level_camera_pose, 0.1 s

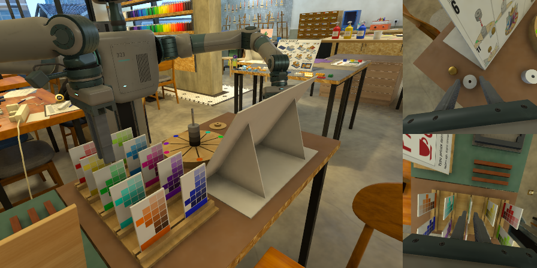R -240 263 468, -1 100 0, -71 -1 71, 21. L 307 401 881, 0 93 -37, -100 0 0, 58. Base. Camera 431, -2 43 90, 100 6 0
R440566367499600500429499571021 L577600470500593463400500500058 B500500500

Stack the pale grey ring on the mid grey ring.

L577602470500593463400500500058
